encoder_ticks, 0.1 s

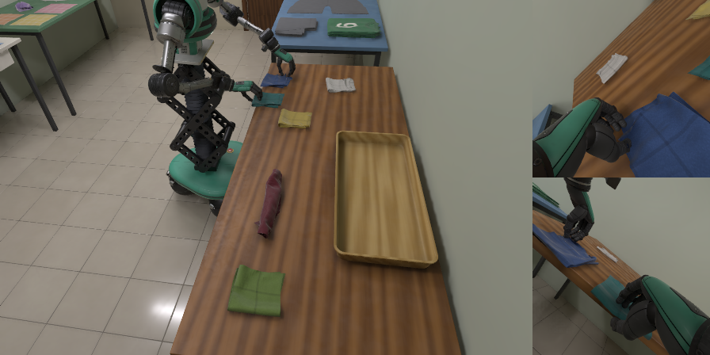R joints -8 49 -58 124 -60 -53 93, 315 -98 785, 50 9 -86, 85 15 51, 25, tips 15 27 125, 21 67 125, 4 67 126, -13 67 122, -28 69 109. L joints 22 47 -49 115 16 -63 49, 442 146 804, 1 0 -100, -99 15 -1, 21, tips 15 -29 124, 21 -65 125, 4 -66 125, -13 -66 122, -28 -68 110. Torso joints 301. Base. Camera 609 -1694 1680, -12 74 -66, 99 13 -3
1957,2609,1384,3455,1364,1446,3101,25,15,27,125,21,67,125,4,67,126,-13,67,122,-28,69,109,2304,2579,1488,3354,2230,1336,2610,21,15,-29,124,21,-65,125,4,-66,125,-13,-66,122,-28,-68,110,301,0,0,2048

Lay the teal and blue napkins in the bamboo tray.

1958,2609,1384,3451,1365,1449,3104,25,15,27,125,21,66,125,4,66,126,-13,67,121,-28,69,109,2305,2574,1487,3347,2229,1333,2611,22,15,-28,124,21,-65,125,4,-66,125,-13,-65,122,-28,-67,110,301,0,0,2048
